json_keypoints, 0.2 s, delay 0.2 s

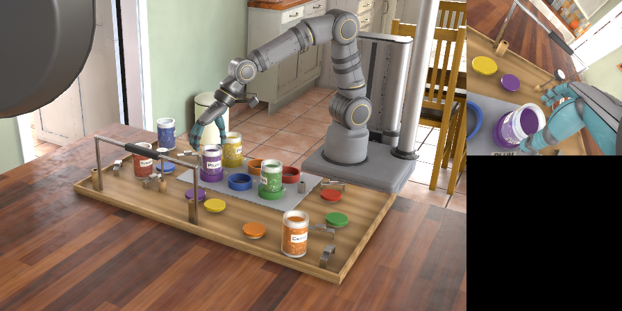R 454 -255 117, 0 0 -100, 86 -51 0, 68, tips 13 -2 105, 20 79 106, 5 79 105. Base. Camera 1581 474 705, -78 -46 -42, -51 86 2
{"arm": {"points": [454.3, -255.0, 237.2, 416.1, -232.6, 117.3, 492.2, -277.3, 117.2], "thumb": [12.7, -2.0, 104.8], "index": [20.4, 78.9, 105.6], "middle": [5.5, 78.8, 105.5]}, "base": [0.0, 0.0, 0.000]}

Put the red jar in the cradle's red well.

{"arm": {"points": [490.4, -332.0, 274.0, 454.4, -306.7, 154.1, 526.3, -357.1, 154.0], "thumb": [12.7, -1.7, 104.8], "index": [20.3, 79.4, 105.5], "middle": [5.4, 79.4, 105.4]}, "base": [0.0, 0.1, 0.000]}
